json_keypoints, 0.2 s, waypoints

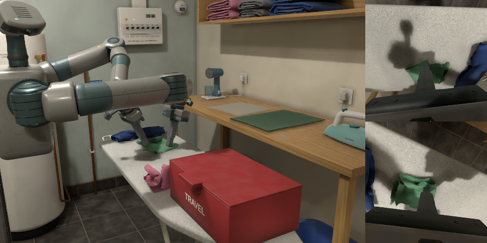R 616 7 898, -25 0 -97, 24 -97 -7, 0. L 510 30 919, 43 6 -90, -15 99 -1, 0. Base. Camera 38 -1261 1369, 44 86 -25, 89 -46 -2
{"right": {"points": [645.8, 6.5, 1014.5, 613.3, 16.6, 899.0, 618.0, -2.7, 897.7]}, "left": {"points": [458.2, 23.1, 1026.8, 508.5, 39.7, 918.7, 511.5, 19.9, 918.9]}, "base": [0.0, 0.0, 0.000]}

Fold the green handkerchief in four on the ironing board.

{"right": {"points": [645.8, 6.2, 1013.6, 613.2, 16.4, 898.1, 618.0, -3.0, 896.8]}, "left": {"points": [452.9, 17.4, 1010.9, 506.8, 35.0, 904.7, 509.6, 15.1, 904.7]}, "base": [0.0, 0.1, 0.000]}
